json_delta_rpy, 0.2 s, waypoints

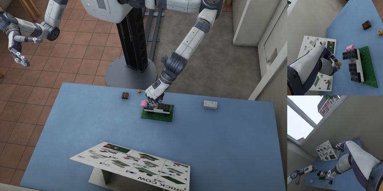R 538 -48 341, -19 96 -19, 98 19 -3, 96, tips 15 -12 123, 21 106 124, 4 106 125, -13 107 122, -28 104 102. L 446 499 131, 28 23 -93, -73 69 -5, 4, tips 15 -32 124, 17 -57 125, 6 -45 62, -10 -42 56, -22 -42 51. Base. Camera 838 742 1002, -40 -31 -86, -48 87 -9

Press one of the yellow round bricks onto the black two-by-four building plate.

{"right": {"position": {"x": 0.1, "y": 0.0, "z": 0.2}}, "left": {"position": {"x": 8.1, "y": -35.5, "z": 0.0}, "rotation": {"roll": -0.1, "pitch": 0.5, "yaw": -7.0}, "grip": 0.00, "thumb": {"thumb_x": 1.0, "thumb_y": -12.1, "thumb_z": -3.9}, "index": {"index_x": 1.5, "index_y": 11.1, "index_z": -4.0}, "middle": {"middle_x": 0.0, "middle_y": 0.0, "middle_z": -0.1}, "ring": {"ring_x": 0.5, "ring_y": 0.7, "ring_z": 1.1}, "little": {"little_x": 0.7, "little_y": 0.9, "little_z": 0.5}}, "base": {"forward": -0.7, "left": -0.3, "turn_left": 0.0}}
